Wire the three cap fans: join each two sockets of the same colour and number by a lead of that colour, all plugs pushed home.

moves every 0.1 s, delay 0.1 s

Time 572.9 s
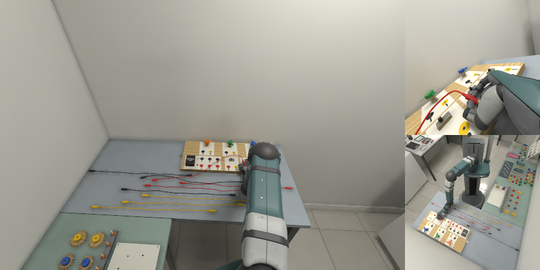C540 R560710436459538583590503543002t519534606i519556607m506545563e550609351

R502499496499500497500t500507496i501494497
R502499495499500497500t500508495i501493496
R502499495499499497500t500510495i502492496
R502499495499499497500i502491495
R502499495498499496500t500511495
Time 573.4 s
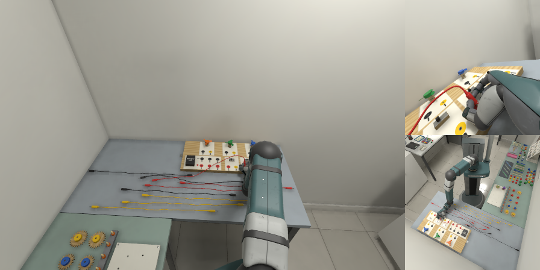C540 R562709434461542582590499544001t519535606i520556607m506545563e550607351

R501500497493497493500
R500500498486495490500
R500499499483493488500
R501499499483493488500
R500501500489495493500
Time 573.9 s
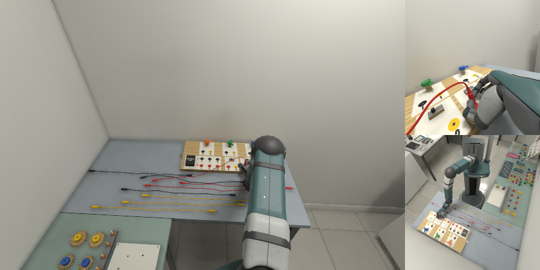C540 R562710432463565567585494553001t519535606i520556608m506545563e550598349

R500503501t500509495
Rt499510495
R500502500
Ri501490495
hold
